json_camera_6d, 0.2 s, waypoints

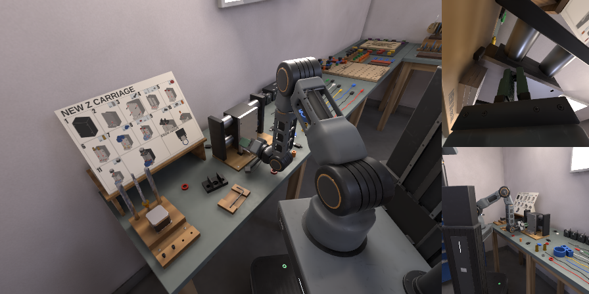R 102 -20 930, -71 -38 60, -51 -32 -80, 9. Base. Camera 637, -8 -79 -61
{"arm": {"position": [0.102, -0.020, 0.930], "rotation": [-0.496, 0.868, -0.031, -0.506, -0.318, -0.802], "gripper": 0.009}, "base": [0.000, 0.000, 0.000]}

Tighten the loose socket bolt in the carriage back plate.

{"arm": {"position": [0.101, -0.022, 0.929], "rotation": [-0.497, 0.867, -0.031, -0.505, -0.319, -0.802], "gripper": 0.000}, "base": [0.000, 0.000, 0.000]}
